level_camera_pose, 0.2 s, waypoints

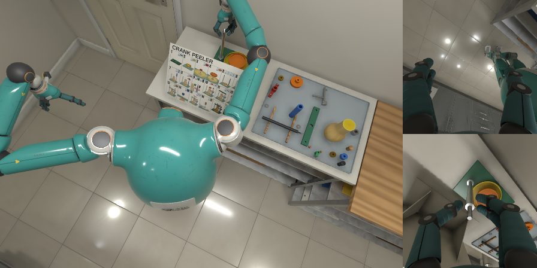R 116 907 823, -1 100 0, 93 1 36, 24, tips 0 -21 145, 12 19 146, -12 20 146. L -579 854 398, 0 100 0, 100 0 9, 126, tips 0 75 145, 12 -74 147, -12 -74 147. Base. Camera 1131, 0 95 30, 100 0 0
R529727456499600500593501536024t500500500i500500500m500500500 L355713350500600500600500509126t500500500i500500500m500500500 B500500500

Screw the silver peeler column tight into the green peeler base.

R529727456499600500568500574024i500501500 L355713349
